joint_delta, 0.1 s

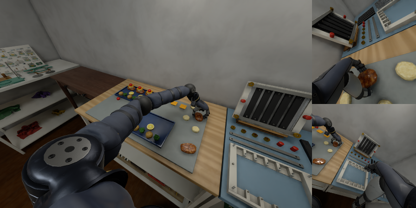R joints 130 51 -74 135 105 -102 86, 334 -152 369, 0 0 -100, 100 0 0, 96, tips 15 -12 123, 21 106 124, 4 106 125, -13 107 122, -28 104 102. L joints 70 26 -67 50 91 -60 -44, 700 167 28, 0 1 -100, -54 84 0, 51, tips 15 -13 124, 24 -79 125, 7 -78 125, -10 -40 63, -21 -39 57. Torso joints 658. Base. Camera 115 56 560, 59 50 -63, 65 -76 0

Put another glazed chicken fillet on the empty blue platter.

R501500500500501500501500 L508509503516499489518485t500494500i500502500m500504499r500500497l501500498 B500500500
